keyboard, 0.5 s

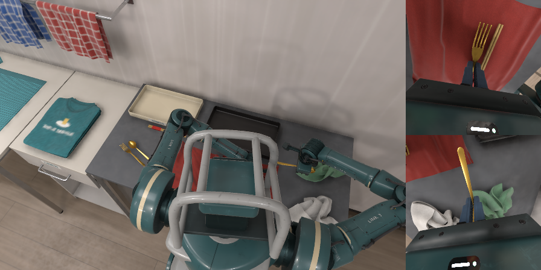R 376 1014 513, 7 98 18, 30 -19 93, 5. L 155 1092 463, 1 100 1, -21 1 -98, 5. Base. Camera 1122, -2 83 56, 100 3 0

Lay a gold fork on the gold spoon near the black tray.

R> x1 L> a1 f13 s2 x2
